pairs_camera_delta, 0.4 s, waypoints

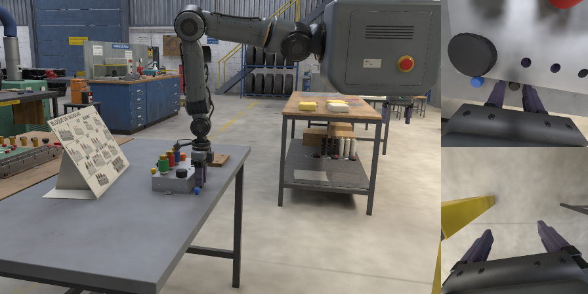R 794 -118 1770, -2 97 23, -100 -3 5, 94. L -73 128 1450, -2 97 23, 22 -22 95, 36. Base. Camera 485, 2 -97 -23

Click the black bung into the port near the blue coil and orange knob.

R: position x=+0 y=+0 z=+0 | L: position x=+0 y=+0 z=+0 rotation rx=+0.1 ry=+0.0 rz=+0.0 grip=-25 | base forward=+0 left=+0 turn_left=+0.0
